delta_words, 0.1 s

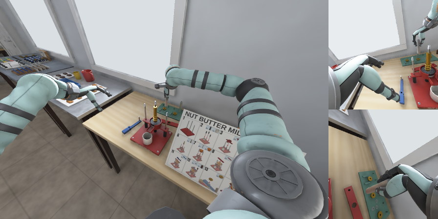R 35 359 561, 1 100 2, -9 -2 100, 10, tips 12 28 104, 20 49 105, 5 52 105. L -256 303 412, 49 86 12, -5 17 -98, 81, tips 13 9 103, 20 -87 105, 5 -88 106. Base. Head -34 34. Camera 1411, 3 63 78, 100 -5 0

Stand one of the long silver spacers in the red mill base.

R left 40 up 26 near 22 cw 1 close 10t501511496i499495498m500495498 L right 0t500501500i500498500m500499500 B500500500
